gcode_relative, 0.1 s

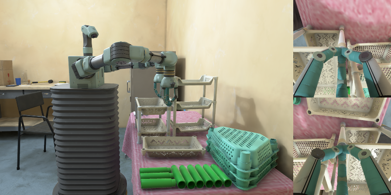R 544 -325 227, 2 0 -100, -92 40 -2, 0, tips 0 -5 145, 4 3 145, -6 3 147. L 516 -49 227, 2 -1 -100, 81 59 1, 0, tips 0 5 146, 5 -4 146, -5 -4 146. Base. Camera 410 -1449 459, 1 98 -17, 100 -1 1

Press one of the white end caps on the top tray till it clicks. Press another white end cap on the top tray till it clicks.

T1 G91 G1 X0.3 Y-0.6 Z5.3 A0.0 B0.0 C0.0 S18.1
T1 M100 (thumb) 0.0 -3.4 3.5
T1 M100 (index) 4.6 3.2 4.6
T1 M100 (middle) -4.9 2.9 4.8
T2 G91 G1 X0.4 Y0.4 Z5.6 A0.0 B0.0 C0.0 S35.4
